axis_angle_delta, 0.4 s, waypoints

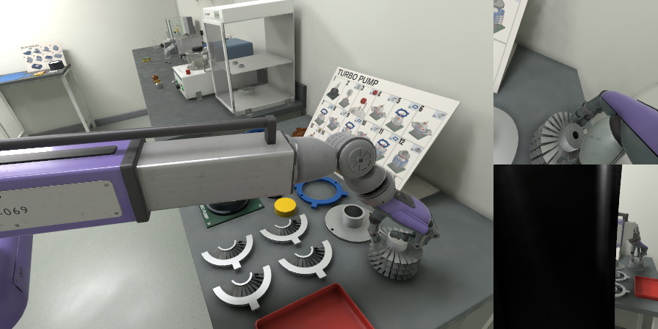R 758 -328 76, 0 0 -100, 71 -71 0, 56, tips 15 12 122, 24 83 123, 6 83 123, -9 31 78, -18 32 70. Base. Camera 349 -499 516, 41 74 -54, 84 -54 -11

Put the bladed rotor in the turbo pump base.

position: 0.1 -0.1 0.1; rotation: -0.46 -0.88 -0.11 0.2; gripper: 5.3; thumb: 0.0 0.3 0.0; index: 0.0 0.0 0.0; middle: 0.0 -0.4 0.0; ring: 0.1 0.0 0.0; little: 0.1 0.0 0.0
